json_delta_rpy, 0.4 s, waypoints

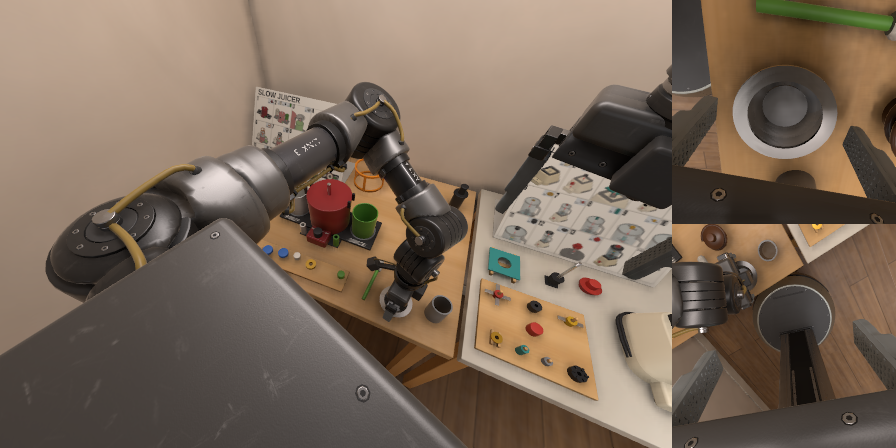R 379 -20 472, 0 0 -100, 0 -100 0, 110. L 396 100 44, 0 0 -100, 99 15 -1, 106. Base. Head 43 52. Camera 105 51 672, 45 42 -78, 68 -73 0

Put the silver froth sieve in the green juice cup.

{"right": {"position": {"x": 0.6, "y": 0.4, "z": -0.1}}, "left": {"position": {"x": 0.4, "y": 0.4, "z": -16.4}, "rotation": {"roll": 0.0, "pitch": -0.1, "yaw": 0.0}, "grip": 0.77}}
